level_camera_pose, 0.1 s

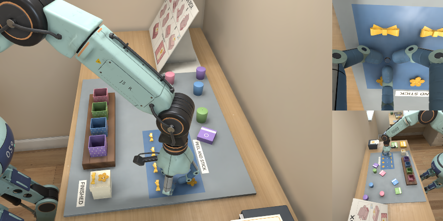R 28 665 458, 1 100 0, 35 0 94, 17, tips 0 -16 132, 15 8 132, -15 9 132. Base. Camera 673, 1 66 75, 100 -1 0
R507666364501600500535500594017t500500500i500500500m500500500 B500500500

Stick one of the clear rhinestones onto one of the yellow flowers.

R507667365501600500535500594013t500504501i496498501m504497501
